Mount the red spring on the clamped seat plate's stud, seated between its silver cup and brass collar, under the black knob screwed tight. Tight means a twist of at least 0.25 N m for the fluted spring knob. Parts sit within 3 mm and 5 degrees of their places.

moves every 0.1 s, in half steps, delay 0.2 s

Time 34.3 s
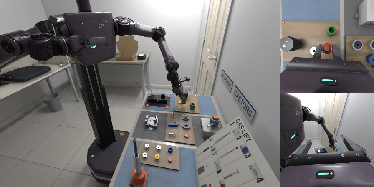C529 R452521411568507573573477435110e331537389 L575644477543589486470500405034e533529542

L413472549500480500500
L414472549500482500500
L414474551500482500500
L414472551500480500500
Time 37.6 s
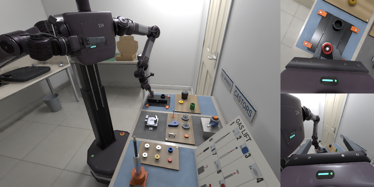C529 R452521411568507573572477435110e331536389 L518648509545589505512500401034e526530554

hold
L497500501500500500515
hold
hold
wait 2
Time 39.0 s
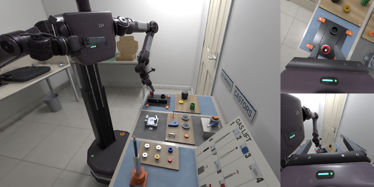C529 R451521411568507573572477435110e331536389 L523634507545589504509500400049e522519562

L598510472500516504500
L594510470501518503500
L594508470501518503500
L594508470501518503503
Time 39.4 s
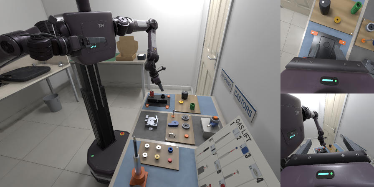C529 R452521411568507573572477435110e331536389 L544635501543590499496500400052e523519561

L594510470499518502500
L593510469498518504500
L585514472500516504500
L569522478501514503500e522518460
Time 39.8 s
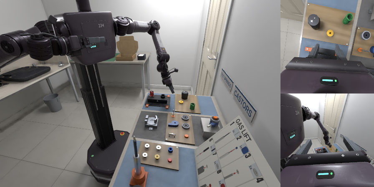C529 R452521411568507573572477435110e331536389 L565637494540591493483500402055e527522556

L547534484500510500500e520520461
L528540491498506499500e516522465
L510540498
L503530499
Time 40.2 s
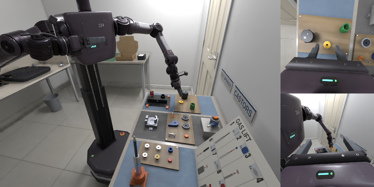C529 R452521411568507573572477435110e331537389 L577645490537592490475500403055e531526548

L499518502
L499506502
hold
hold
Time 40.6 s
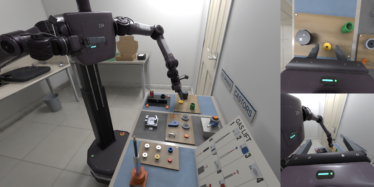C529 R452521411568507573572477435110e331537389 L578649490538592490475499403055e531529545

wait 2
L498524499
L496550498501500498500
L496552498503502499500
L497542501501502498460
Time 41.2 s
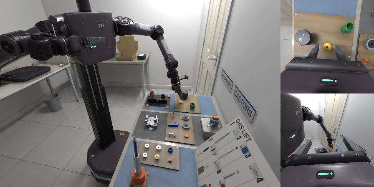C529 R452521411568507573572477435110e331537389 L578653490538592490475500403055e532532542

L497524501500500500460
L497510501500500500460
hold
L497498501500500500460
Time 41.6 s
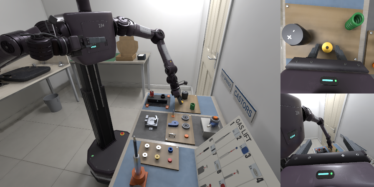C529 R452521411568507573572477435110e331537389 L578661490538592490474501403055e532536539

L497498501500500500463
hold
hold
hold
L497470501
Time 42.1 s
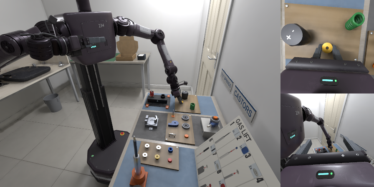C529 R452521411568507573572477435110e331537389 L578661490538592490474501403035e532536539

L493444501500498500500
L472428509500494500500
L444430519500490500500
L423442525500486500500
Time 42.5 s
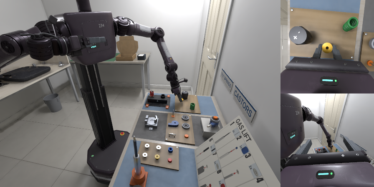C529 R452521411568507573573477435110e331537389 L573650491539592491477500403035e531530545

L410458530500484500500
L403466531500482500500
L402468533500482500500
L402468533500482500500
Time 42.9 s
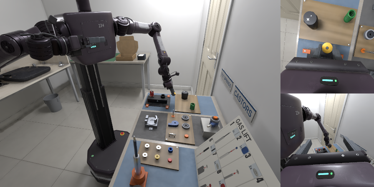C529 R452521411568507573573477435110e331537389 L556641496539592495487500401035e526523556

L405468532500482500500
L405468532500482500500
L406468530500482500500
L415472528500484500500
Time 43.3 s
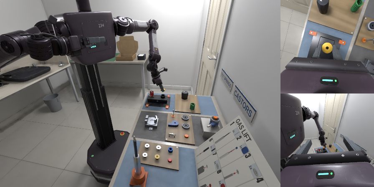C529 R452521411568507573573477435110e331536389 L535634503540592501501500400035e522518562

L432480524500488500500
L451494517500490500500
L466508511
L482518505499498502500
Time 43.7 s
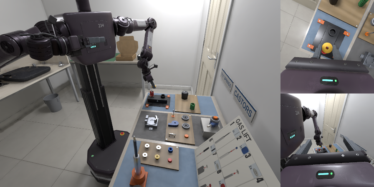C529 R451521411568507573572477435110e331536389 L520630508540592505511500401035e520517564

L494520504
L497514503
L497506501
hold
